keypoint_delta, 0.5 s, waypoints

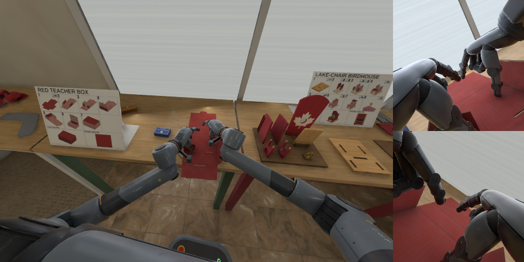R 61 525 501, -28 90 35, -21 -41 89, 62, tips 17 -7 123, 28 99 125, 6 44 75, -13 40 67. L -13 511 441, 38 81 44, -19 53 -83, 62, tips 17 7 123, 28 -99 125, 6 -44 75, -13 -40 67. Base. Head 11 46. Camera 564, 0 72 70, 100 0 0

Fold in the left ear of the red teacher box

R499508500498497507501499498t502501500i499500500m500500500r500500500 L511478538500499499502506492t500498501i499501500m500500499r500500499 B500500500
